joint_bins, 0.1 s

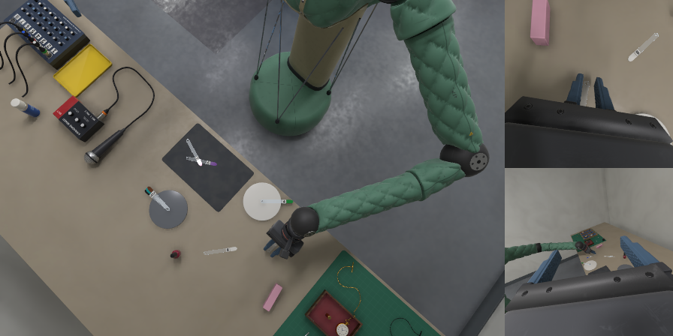R joints 44 42 -18 123 -75 54 -19, 675 -128 538, 23 97 -7, 97 -23 -3, 110. L joints 18 65 -31 104 -139 51 37, 782 547 35, 64 3 -77, 5 -100 0, 22. Torso joints 729. Camera 773 435 1071, -14 -13 -98, -72 69 1

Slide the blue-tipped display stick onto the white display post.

128 128 128 128 128 128 128 255 128 128 128 128 128 128 128 51 128
